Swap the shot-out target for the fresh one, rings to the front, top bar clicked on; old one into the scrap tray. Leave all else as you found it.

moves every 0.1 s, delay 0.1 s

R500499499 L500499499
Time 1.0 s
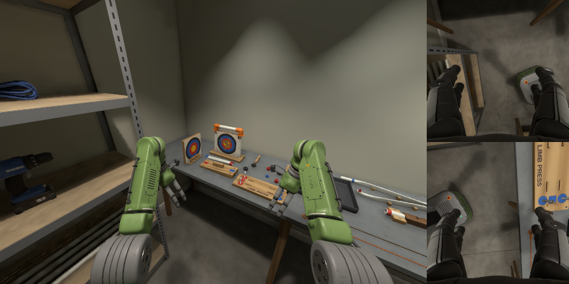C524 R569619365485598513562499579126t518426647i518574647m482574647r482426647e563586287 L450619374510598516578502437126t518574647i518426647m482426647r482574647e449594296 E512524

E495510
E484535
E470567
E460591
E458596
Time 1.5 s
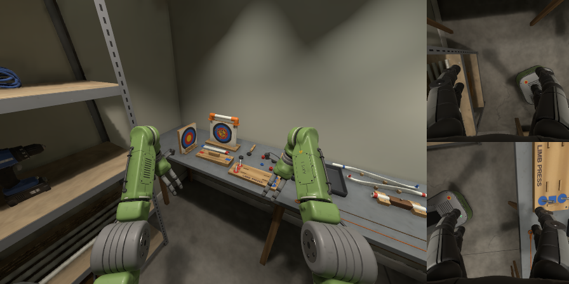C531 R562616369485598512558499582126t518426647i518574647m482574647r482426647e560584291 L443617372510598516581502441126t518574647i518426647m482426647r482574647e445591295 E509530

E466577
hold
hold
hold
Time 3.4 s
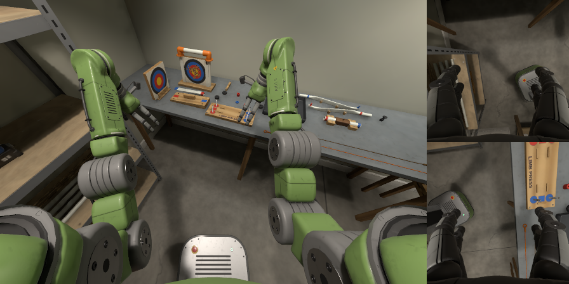C552 R539607381483598510544499590126t518426647i518574647m482574647r482426647e549577304 L420608365507598518589502455126t518574647i518426647m482426647r482574647e435584289 E500552

R500476499e500477502 L501476499e500477502
R501476498e500478502 L501476499e500477502
R500478498e500478501 L501477498e500479501
R500477498e500478501 L500477498e500478502
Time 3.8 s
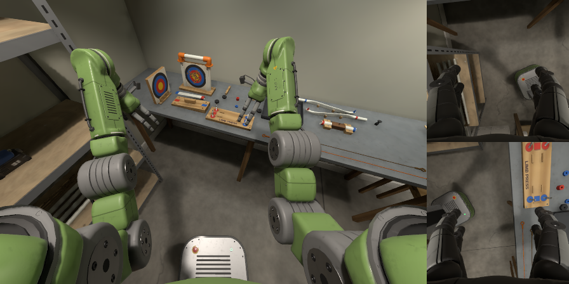C552 R539607381483598510544499590126t518426647i518574647m482574647r482426647e549575304 L420607365507598517589502455126t518574647i518426647m482426647r482574647e435583289 E500552

R500478499e500479502 L500479498e500479502
R501477499e500478502 L500477499e500478502
R501477499e500478502 L501477499e500478502
R501478499e500479502 L501478499e500479502
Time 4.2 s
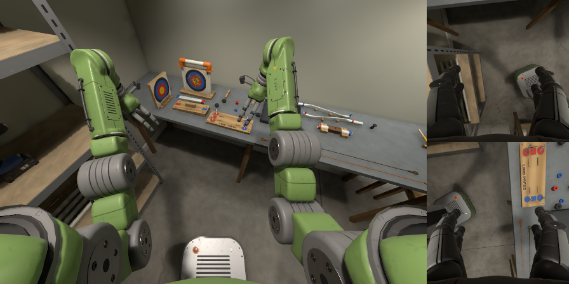C552 R539607381483598510544499590126t518426647i518574647m482574647r482426647e549576304 L420607365507598518589502455126t518574647i518426647m482426647r482574647e435584289 E500552

R500479498e500479502 L501478498e500480502
R500479498e500479501 L500478498e500480502
R500478498e500479502 L500478499e500479502
R501479499e500480502 L500480499e500480502
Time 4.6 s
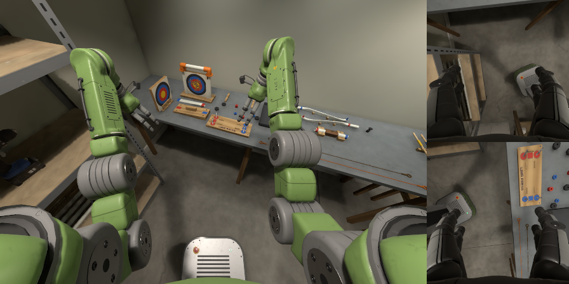C552 R539607381483598510544499590126t518426647i518574647m482574647r482426647e549576303 L420607365507598518589502455126t518574647i518426647m482426647r482574647e435584289 E500552

R501479499e500480502 L501479499e500480502
R501479499e500480502 L501479498e500481502
R500480498e500481502 L501480498e500481502
R500481498e500482502 L500481498e500482502
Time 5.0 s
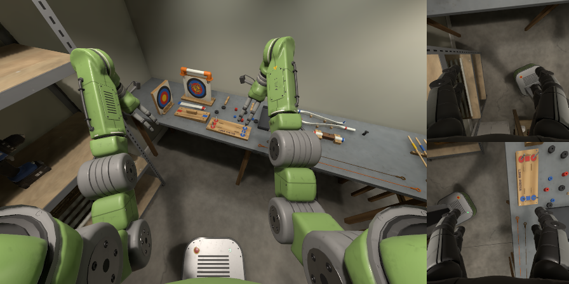C552 R539607381483598510544499590126t518426647i518574647m482574647r482426647e549576304 L420607365507598517589502455126t518574647i518426647m482426647r482574647e435583289 E500552

R500482498e500483502 L500482499e500483502
R501485498e500485502 L500485499e500485501
R501490498e500488501 L501490499e501489501
L501495498e500496502
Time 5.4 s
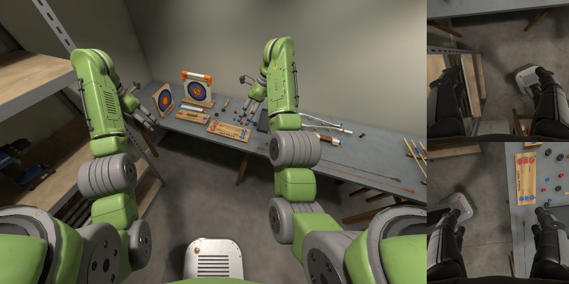C552 R539607381483598510544499590126t518426647i518574647m482574647r482426647e549576303 L420608365507598518589502455126t518574647i518426647m482426647r482574647e435583289 E500552

R500499499e500499502 Le500499502
R500499499
hold
hold
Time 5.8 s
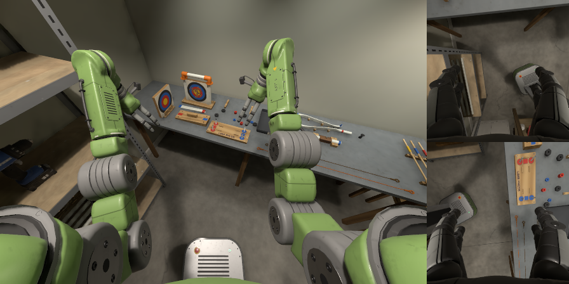C552 R539608381483598510544499590126t518426647i518574647m482574647r482426647e549575303 L420608365507598517589502455126t518574647i518426647m482426647r482574647e435583288 E500552

R500500499502495499500t500503500i500498500m500498500r500502500 L496505498500501504500t500497500i500503500m500503500r500497500
R500501500504489498500t500508500i500492500m500492500r500508500 L489513499499503509500t500492500i500509500m500509500r500491500
R499503502507479496500t500512500i500488500m500488500r500512500 L479525499498507517500t500488500i500512500m500512500r500488500
R499505504510471494500t500511500i500489500m500489500r500511500 L469535499497510524500t500489500i500511500m500511500r500489500
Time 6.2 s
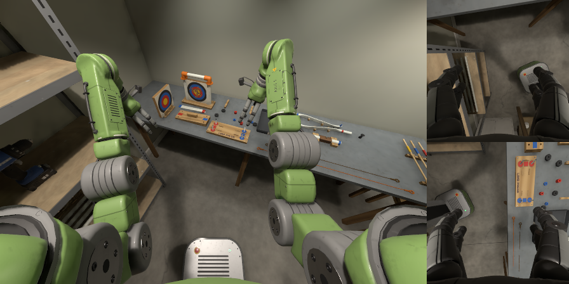C552 R539608382484598511534495594121t518432647i518568647m482568647r482432647e548576303 L417612365499599516587509452121t518569647i518432647m482432647r482568647e436584288 E500552

R499507505512463491500t500508500i500489500m500489500r500511500 L460540499496514532500t500492500i500511500m500511500r500489500
R498507504513459490500t500506500i500489500m500489500r500511500 L456539499496517538500t500494500i500511500m500511500r500489500
R498507503513457488500t500504500i500489500m500489500r500511500 L455529500497519542500t500495500i500511500m500511500r500489500
R498507502513456487500t500505500i500489500m500489500r500511500 L458518501497521543500t500495500i500511500m500511500r500489500
